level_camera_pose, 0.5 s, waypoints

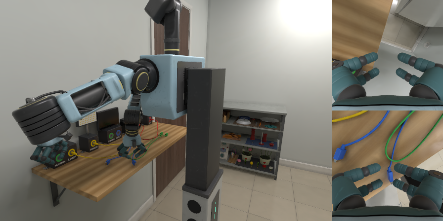R -168 442 894, -8 98 18, 92 0 38, 22, tips 19 -20 109, 19 19 108, -19 18 108, -19 -18 108. L -437 371 701, 0 100 -1, -17 -1 -99, 34, tips 19 25 109, 19 -25 110, -19 -25 110, -19 25 110. Base. Camera 472, 0 22 97, 100 0 0
R458611473492598518592500538022t500500500i500500500m500500500r500500500 L391593425500600499483499401034t500500500i500500500m500500500r500500500 B500500500

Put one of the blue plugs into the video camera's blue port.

R459618473485596525587500549026t500499501i500503501m500502501r500498501 L391593425501600499483500401034t500501500
